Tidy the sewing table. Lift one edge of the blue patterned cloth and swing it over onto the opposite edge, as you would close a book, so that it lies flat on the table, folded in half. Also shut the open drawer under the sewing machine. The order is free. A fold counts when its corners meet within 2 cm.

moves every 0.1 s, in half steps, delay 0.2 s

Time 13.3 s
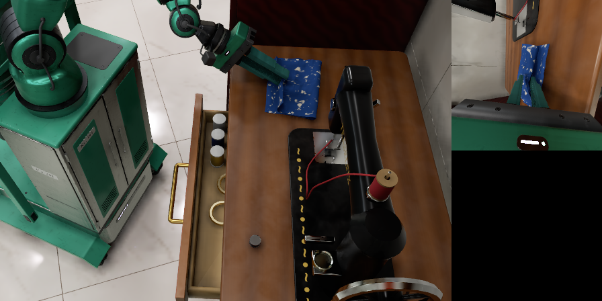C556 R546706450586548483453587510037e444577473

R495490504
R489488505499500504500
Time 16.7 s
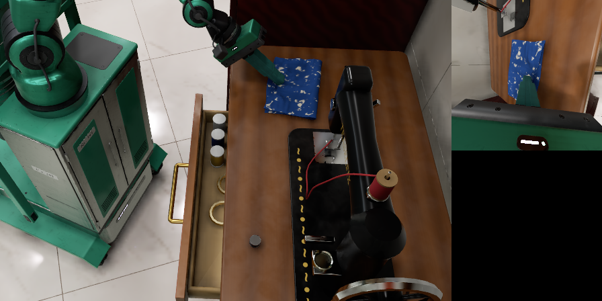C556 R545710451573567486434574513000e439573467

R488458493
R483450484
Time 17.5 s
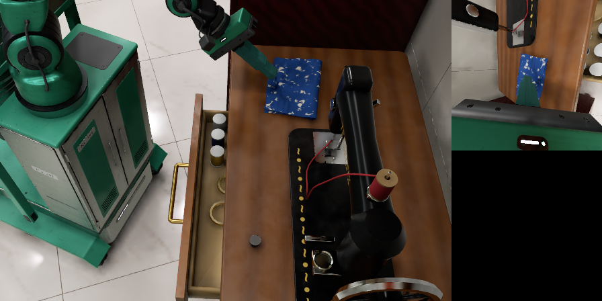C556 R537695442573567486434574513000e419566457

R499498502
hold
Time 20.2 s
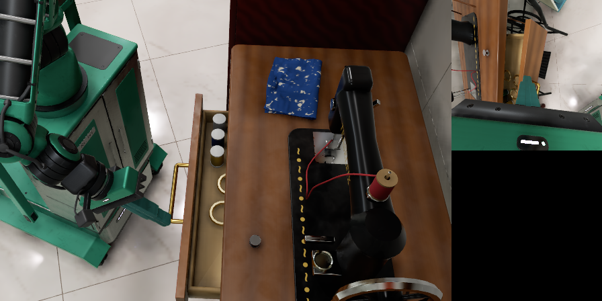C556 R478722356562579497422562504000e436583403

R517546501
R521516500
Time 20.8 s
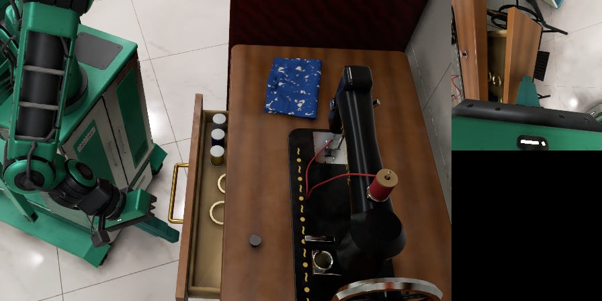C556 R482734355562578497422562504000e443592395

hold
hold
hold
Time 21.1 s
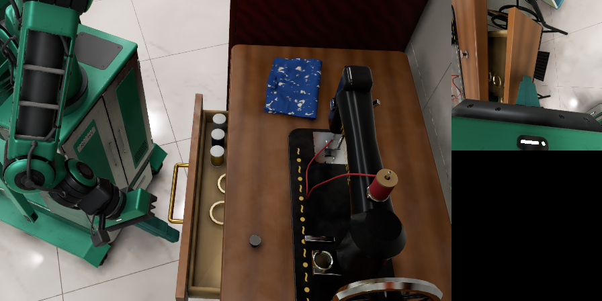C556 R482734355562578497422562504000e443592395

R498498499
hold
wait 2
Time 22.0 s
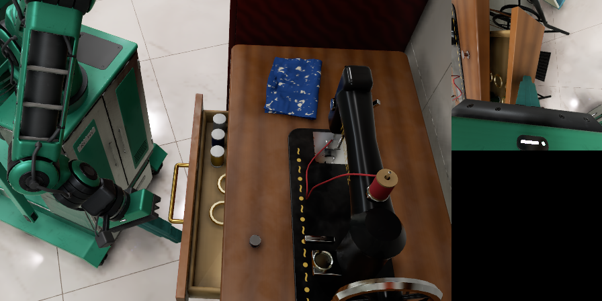C556 R485734354563578497422563503000e445592395

R558498497499500490500e544534493
R562500498499500490500
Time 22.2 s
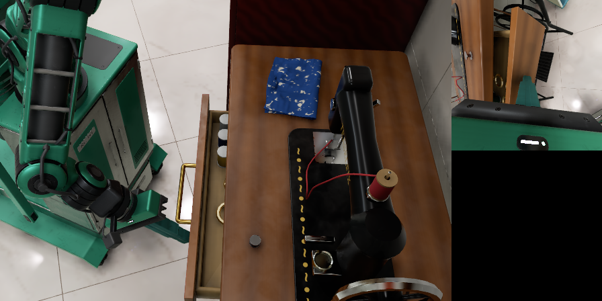C556 R489734354564576497424565503000e445593395

R560498496500500492500
R547498498500498494500
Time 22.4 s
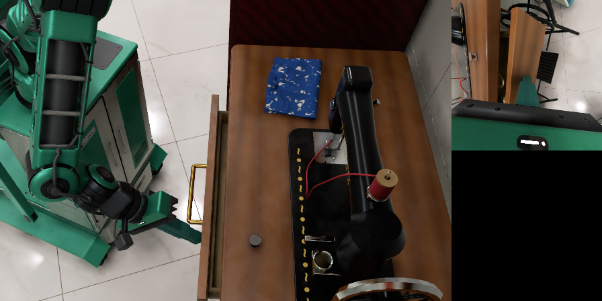C556 R498734354568573497427568503000e450596395

R535498498
R525498499499500498500
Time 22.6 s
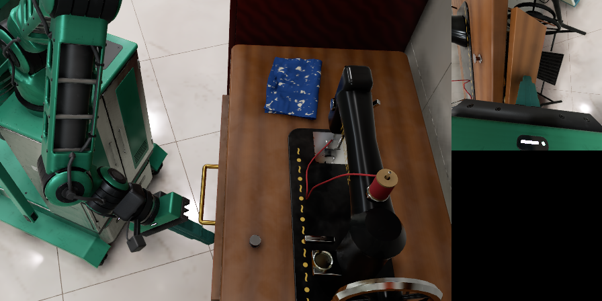C556 R504734354570572498428570503000e452597395

R523498499
R516498499
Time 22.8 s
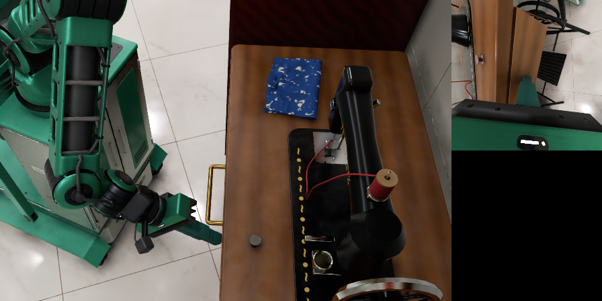C556 R506734354570572498429570503000e452597395

R521498500499500498500
R523498499
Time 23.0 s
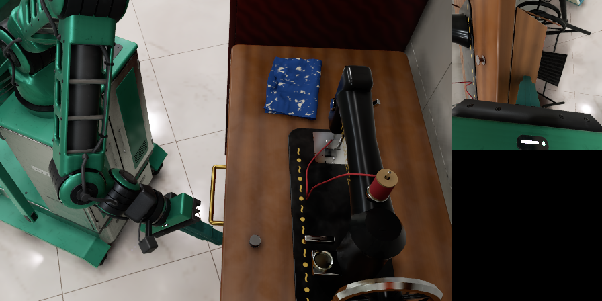C556 R507734354569572497428569503000e453597396

hold
hold
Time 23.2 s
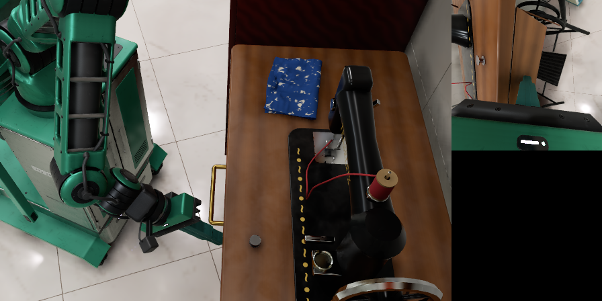C556 R507734354569572497428569503000e453597397

R515498500498500494510
R504496501498500494520
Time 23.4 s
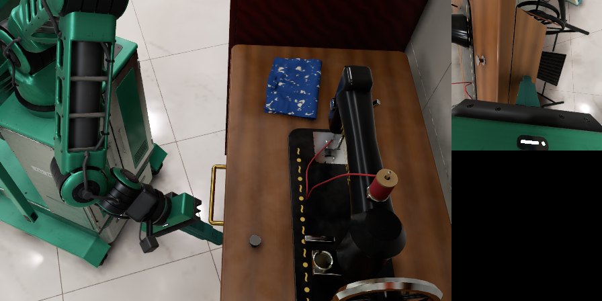C556 R507734354569573497427569503000e453597397

R488488502
R467476502499500496535
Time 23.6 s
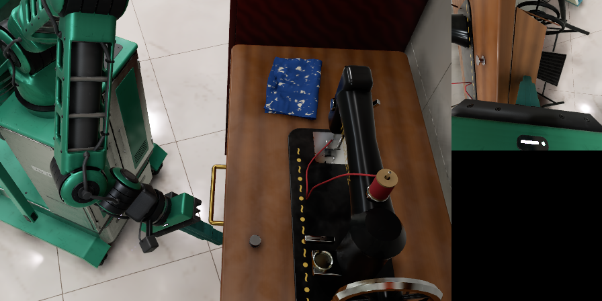C556 R507734354569572497428569503000e453597397

R463458503
R463456503501500498506
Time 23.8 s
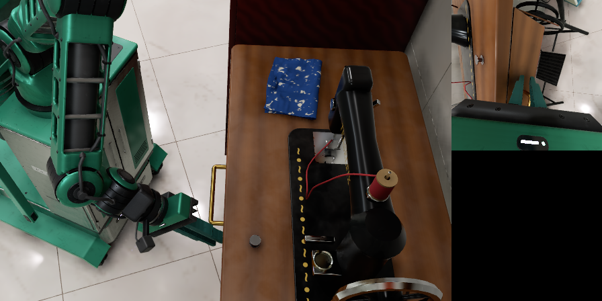C556 R505734354569572497428569503029e452597396

R471468501
R479480500
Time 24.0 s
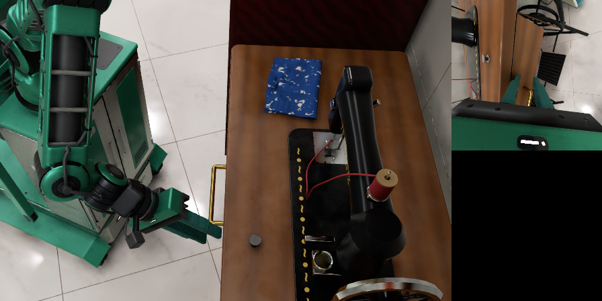C556 R500728354570571497429570503041e446592397

R488492502
R494496502
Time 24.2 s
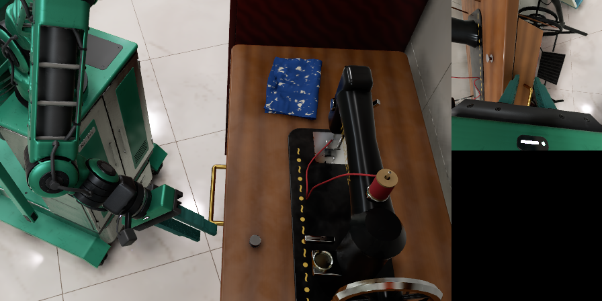C556 R498726354570571497429571503041e444591398

hold
hold
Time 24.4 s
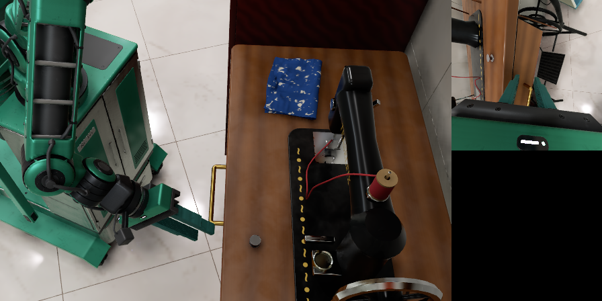C556 R498726354570571497429571503041e444590398

hold
hold
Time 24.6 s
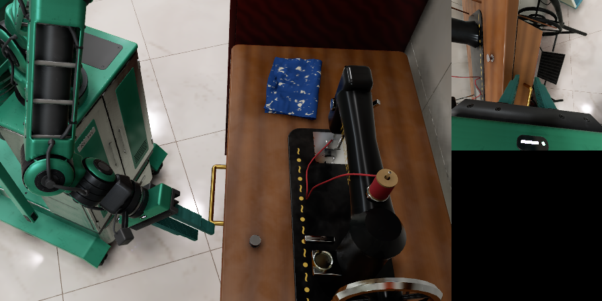C556 R498725354570571497429571503041e444590398

hold
hold
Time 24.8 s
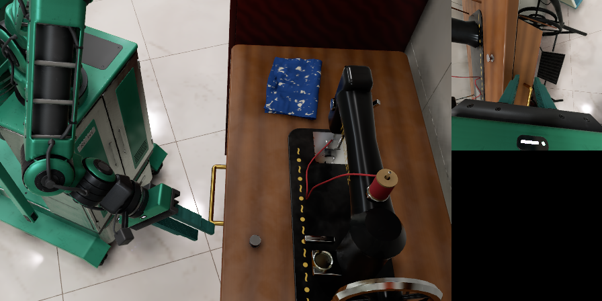C556 R498725354570571497429571503041e444590398

hold
hold
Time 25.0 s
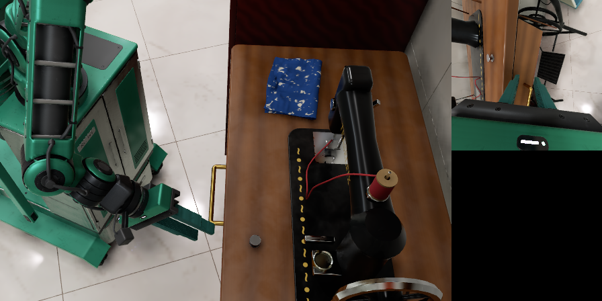C556 R498725354570571497429571503041e444590398

hold
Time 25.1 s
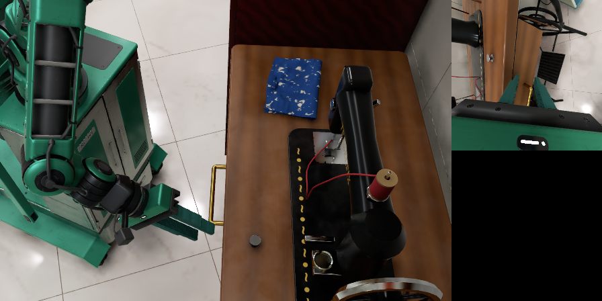C556 R498725354570571497429571503041e444590398

hold
hold
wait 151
done
